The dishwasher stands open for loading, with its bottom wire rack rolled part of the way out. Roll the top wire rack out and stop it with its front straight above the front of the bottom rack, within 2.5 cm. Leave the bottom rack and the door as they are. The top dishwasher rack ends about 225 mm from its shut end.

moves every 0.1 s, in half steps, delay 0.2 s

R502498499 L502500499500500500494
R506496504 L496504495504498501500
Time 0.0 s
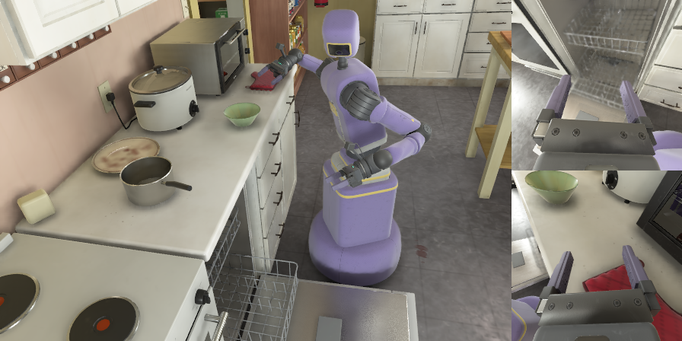C534 R501654637429525435430473566068e580672684 L549696505407531479489529595068e634681552

R514492510 L485512488511496500494
R522486515 L472520480520492501500
R529482522 L460528472526488501494
R532480525 L450532467530486500500
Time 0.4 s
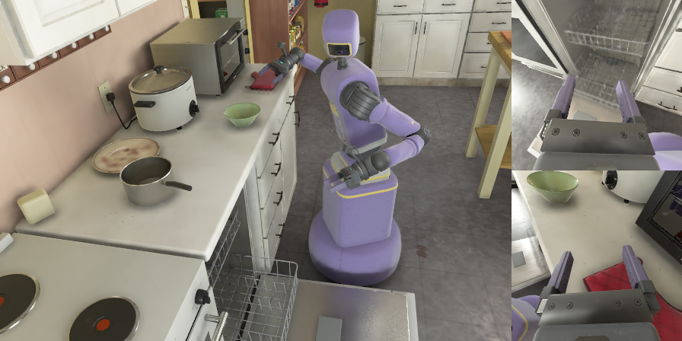C534 R503653639428525435430473566068e581672683 L546698503408533479487524596057e634682549

R535480526 L446530466531484497494
R537480525 L444526467531484497500
R538480523 L443526465531484497500e422550471
R539480520 L441524466530484496500e406550480
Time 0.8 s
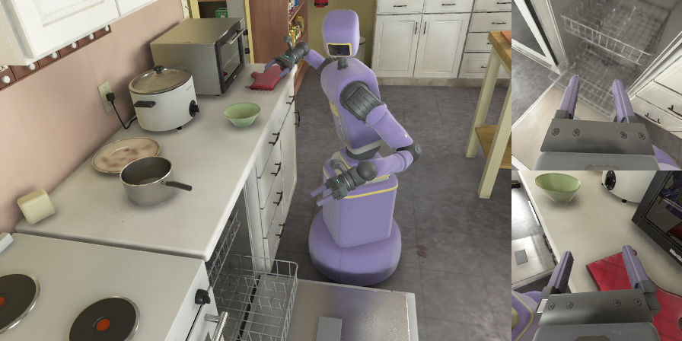C534 R510649645428525435430473567068e584675681 L534705496410538477476502597045e624692540

R541482519 L437522467530484496500e394548489
R542482517498498501500 L435520468530484496500e387538492
R542482517 L434518468531486493500e382524491
R543484514 L432516469531486493500e380510490
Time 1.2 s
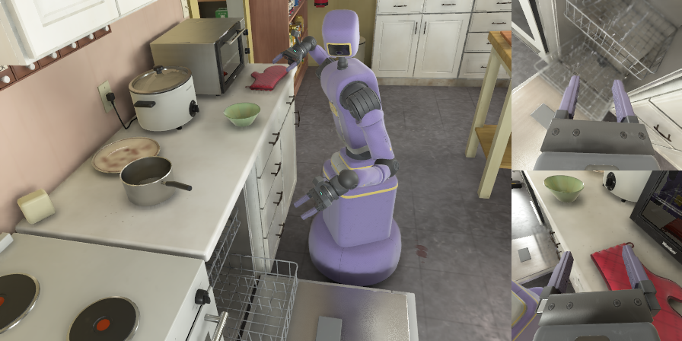C534 R518645649428525435430473567068e587677679 L520710488414546477465481592045e604703535

R546484511 L429514468531484491500e380498492
R547486507 L429512468529484492500e380484490
R546488505 L427510469529484492500e380470492
R544490504 L431508474526486491500e390458490
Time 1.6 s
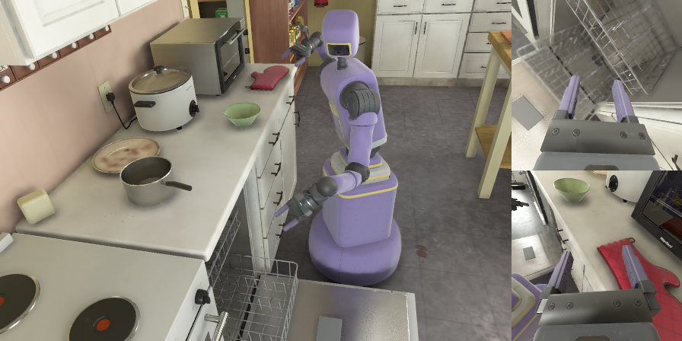C534 R528641652429524434430474566068e589678677 L505714481420556479453463580045e578705533

R539492501500498500500 L439506479524488491500e409452488
R530492500 L452504485519492493500e432456488
R522494501 L467502491511494496500e456466490
R513498500 L481500494508496497500e476480494
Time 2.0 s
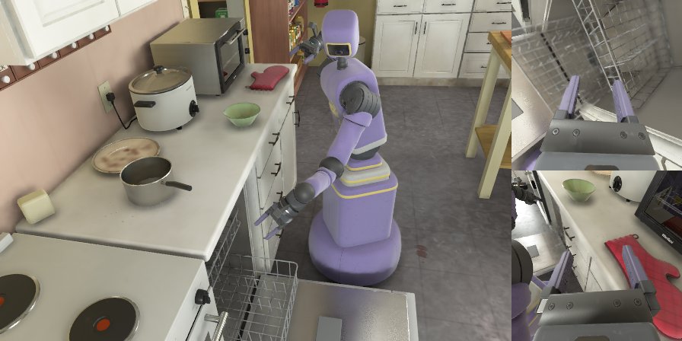C534 R537640653429524434430473566068e592679676 L490716475425564483443452567045e556697530

R506498500 Le490492497
hold
hold
hold
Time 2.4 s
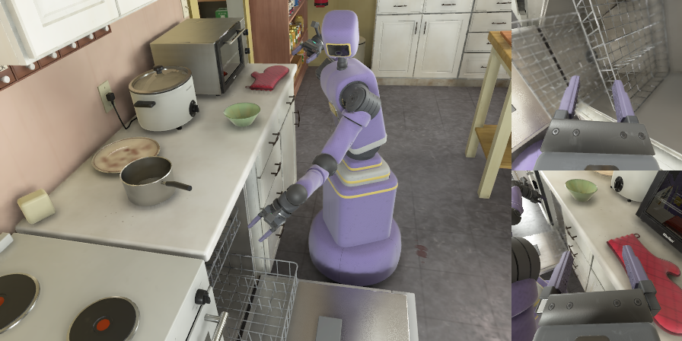C534 R539639653429524434430474566068e593679675 L486716473427566484441450563045e549693529

hold
hold
R504498501 L503496501
hold
L503498501
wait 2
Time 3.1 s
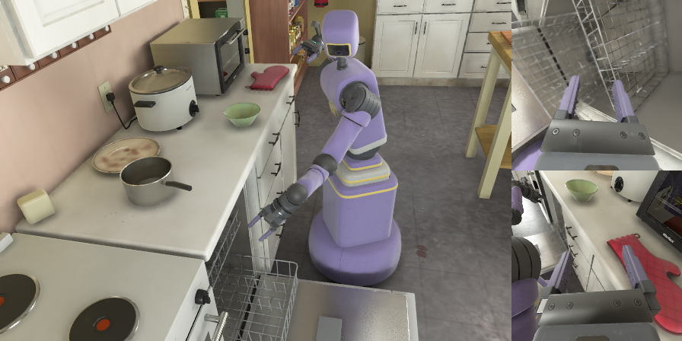C534 R539639653429524434429474566068e593679675 L487716474427566484441450563045e549693529

R502500499
R502504499e509500497 L502496499
R502510499e517502494 Le496510499
R500518500e517508494 Le494518500
R500524500e514514493 L501496502e487522500
R502530499e514518493 Le484526502
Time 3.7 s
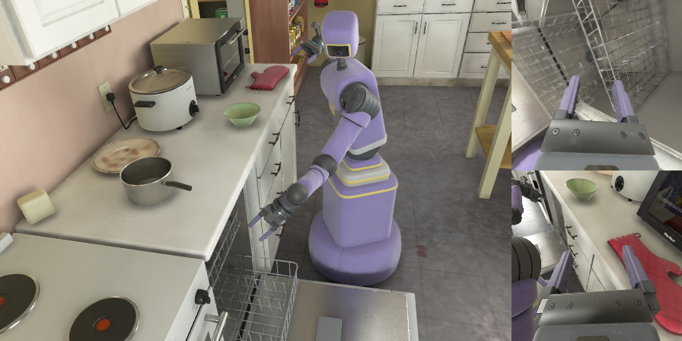C534 R539640653429524434429474566068e595679674 L487716474427566484441450563045e549694529

R503534501e514524491 Le479528501
R503536501e512526492 Le477528502
R503536501e511526490 Le475526501
R502536499e509526490 L502498499e477526500
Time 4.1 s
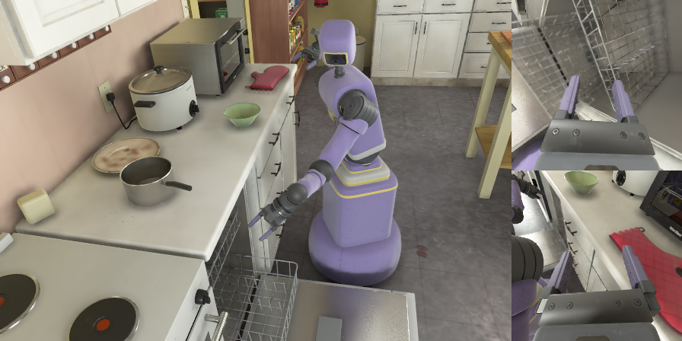C534 R539647653429524434430474566068e598684672 L487716474427566484441450563045e546700529

R502536499e509524490 Le478526497
R503532501e509520490 Le480522497
R503526501e509514490 L500500500e482518498
R504520501e510508492 Le487514498
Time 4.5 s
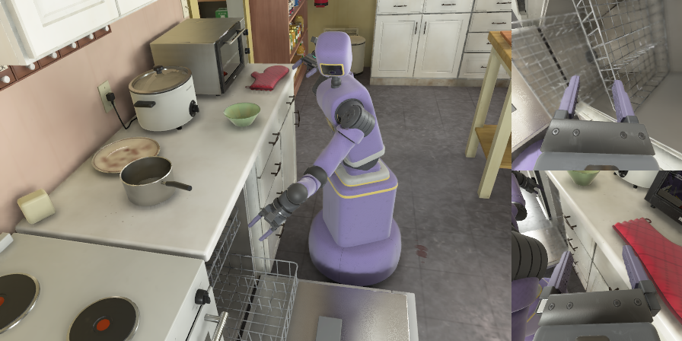C534 R538656653429524434429474566068e601690669 L487716474427566484441450563045e541706529

R504512501e510502492
R503506501e509496495
R503502501e506494498
hold
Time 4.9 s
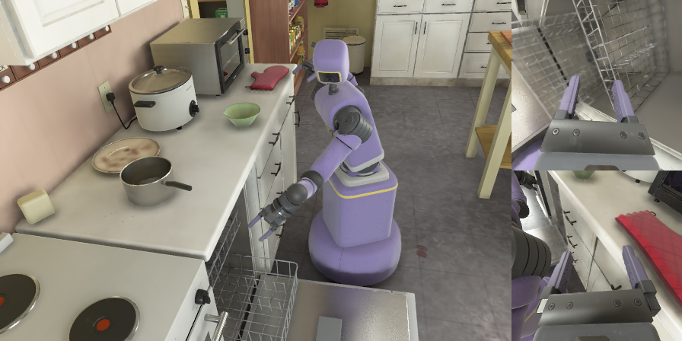C534 R539660653429524434430474566068e603692667 L487716474427566484441450563045e538709528

hold
L489516517506496500500
L473534533516490498500
L459548546525486498500
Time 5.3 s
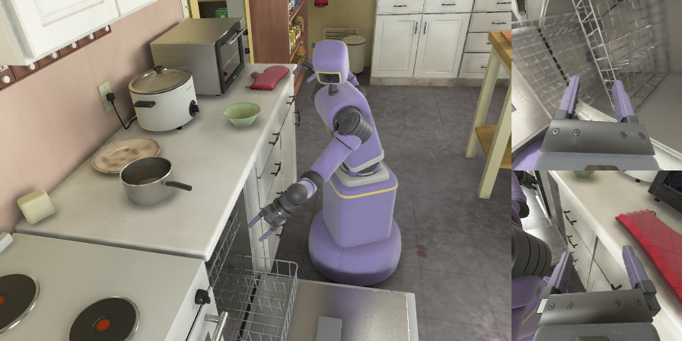C534 R539660653429524434430474566068e604692666 L487716474427566484441450563045e538709528

L449558559528482496500
L444564564530482496500
L444564564530482496500
L451560558528484496500
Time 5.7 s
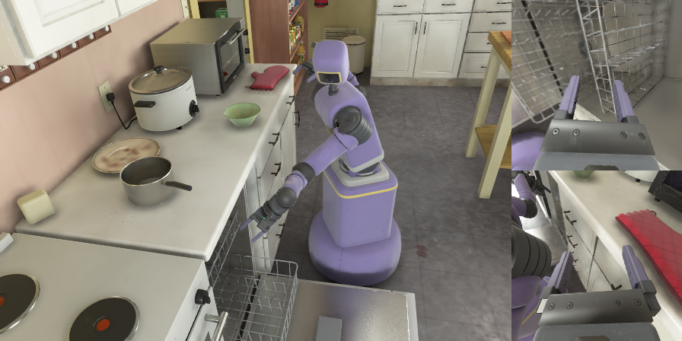C534 R539661653429524434430474566068e604692666 L478726483429570489434441547045e530705540

L456552550524486496500
L462542537518490496500
L470534528512494498500
L476530515508496499500
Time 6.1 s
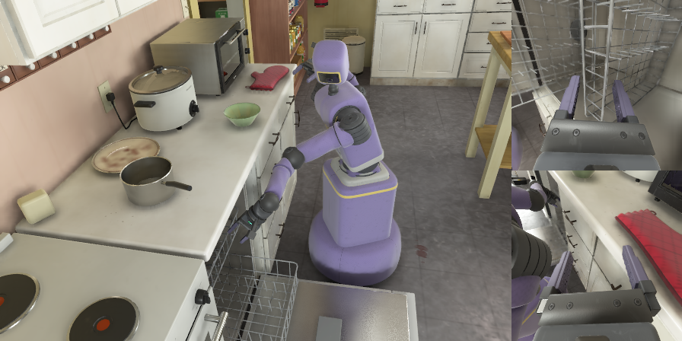C534 R539661653429524434430474566068e604692666 L466740496432573495428435525045e523693547

L479526507504496501500
L484518503
L492510501
L497504499
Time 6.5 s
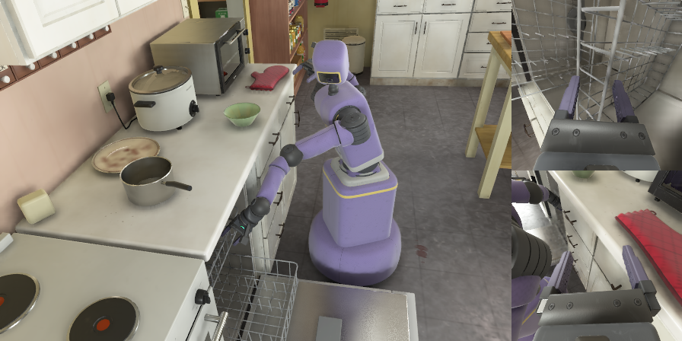C534 R539661653429524434430474566068e604692666 L459748500433574498427434519045e522689542

hold
hold
L504498501500500500460
L504498501500500500460
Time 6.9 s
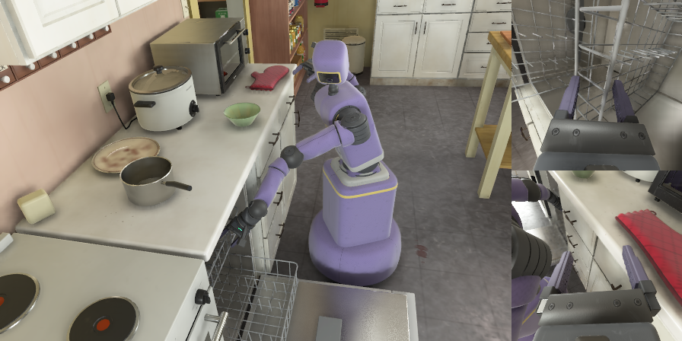C534 R539661653429524434429474566068e604692666 L457749500433574498427434518045e522688539

L504498501500500500460
L503498501500500500469
hold
hold
